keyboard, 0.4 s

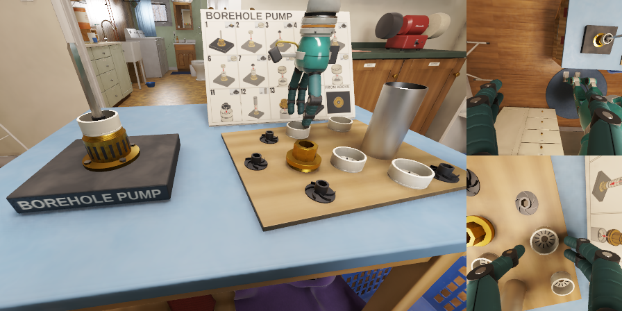R 150 148 425, 0 100 0, 0 0 100, 61, tips 0 -39 145, 12 39 147, -12 39 147. L -536 -285 82, 0 100 0, 99 0 13, 126, tips 0 75 145, 12 -74 147, -12 -74 147. Base. Head -8 31. Camera 207, 0 52 86, 100 0 0

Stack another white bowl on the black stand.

R> f20 s1 x11 thumb 0 6 0 index 0 -6 0 middle 0 -6 0
